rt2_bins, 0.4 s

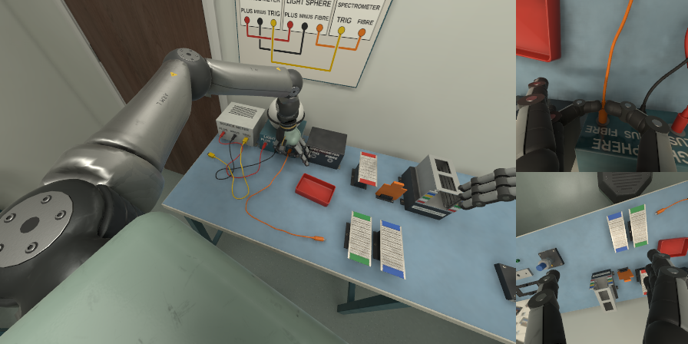R 496 -261 1170, 0 0 -100, 0 100 0, 126, tips 0 -75 145, 23 74 147, 0 74 147, -23 74 147. L 648 236 901, 5 -12 -99, -16 98 -13, 3, tips 0 13 130, 23 -84 143, 0 -8 131, -23 -80 145. Base. Head 33 51. Camera 120 41 1477, 52 34 -78, 55 -84 0

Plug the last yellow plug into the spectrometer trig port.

0 128 128 128 128 128 128 0 128 128 128 128 128 128 128 128 128 128 128 128 95 132 145 132 128 157 205 128 135 128 128 119 122 128 119 128 128 115 120 128 128 128 128 128
